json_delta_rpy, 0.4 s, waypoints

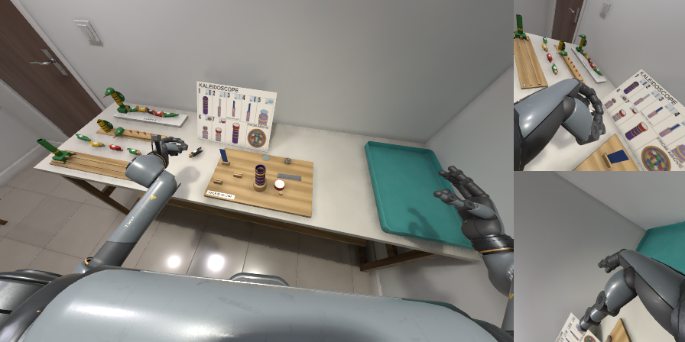R 399 -454 332, 69 71 14, 72 -68 -14, 96, tips 17 -13 122, 29 106 123, 6 107 125, -13 40 73. L 570 329 232, 73 -50 -47, -49 -86 16, 0, tips 17 -39 107, 24 -50 108, 6 -44 69, -13 -41 61. Base. Head 5 54. Camera 123 7 706, 58 5 -81, 9 -100 0

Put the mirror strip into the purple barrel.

{"right": {"grip": 0.91, "thumb": {"thumb_x": 0.0, "thumb_y": 9.1, "thumb_z": 2.0}, "index": {"index_x": -1.0, "index_y": -9.2, "index_z": 1.1}, "middle": {"middle_x": 0.0, "middle_y": -10.2, "middle_z": 0.0}, "ring": {"ring_x": 0.0, "ring_y": -0.3, "ring_z": -6.6}}, "left": {"position": {"x": 0.5, "y": -6.6, "z": -0.9}, "rotation": {"roll": 0.7, "pitch": 0.8, "yaw": -0.7}, "thumb": {"thumb_x": 0.0, "thumb_y": 7.0, "thumb_z": 0.5}, "index": {"index_x": 1.0, "index_y": -9.0, "index_z": 0.5}, "middle": {"middle_x": 0.0, "middle_y": 0.0, "middle_z": 2.5}, "ring": {"ring_x": 0.0, "ring_y": 0.5, "ring_z": 2.0}}}
